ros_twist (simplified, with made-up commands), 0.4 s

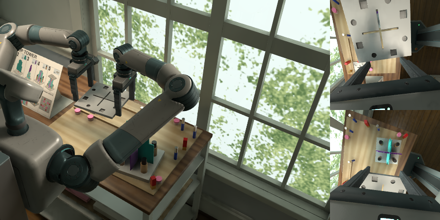R 523 -103 328, 0 1 -100, -99 -12 0, 111. L 497 107 329, -1 0 -100, -99 -12 1, 110. Base. Camera -517 -853 1372, 68 36 -64, 50 -86 5

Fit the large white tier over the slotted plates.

right_twist: {linear: {x: 0.011, y: -0.170, z: -0.002}, angular: {x: 0.01, y: 0.00, z: 0.04}}
right_gripper: {position: 0.110}
left_twist: {linear: {x: 0.006, y: -0.170, z: 0.002}, angular: {x: 0.01, y: 0.00, z: 0.04}}
left_gripper: {position: 0.110}
cmd_vel: {linear: {x: 0.000, y: 0.000}, angular: {z: 0.000}}
